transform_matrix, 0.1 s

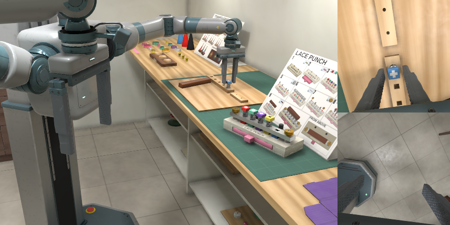R 400 -449 1073, 0 0 -100, 0 -100 0, 128. L 475 640 863, 0 0 -100, -79 -61 0, 40. Base. Camera 774 -987 1382, -32 86 -39, 94 35 0
right matrix: 1.000 0.000 -0.002 0.400 0.000 -1.000 0.001 -0.449 -0.002 -0.001 -1.000 1.073; gripper: 0.128
left matrix: 0.611 -0.792 -0.003 0.475 -0.792 -0.611 0.001 0.640 -0.002 0.001 -1.000 0.863; gripper: 0.040
base: 0.000 0.000 0.000

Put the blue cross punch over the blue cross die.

right matrix: 1.000 0.001 -0.001 0.400 0.001 -1.000 0.001 -0.450 -0.001 -0.001 -1.000 1.072
left matrix: 0.611 -0.791 -0.002 0.475 -0.791 -0.611 0.001 0.640 -0.002 0.001 -1.000 0.861
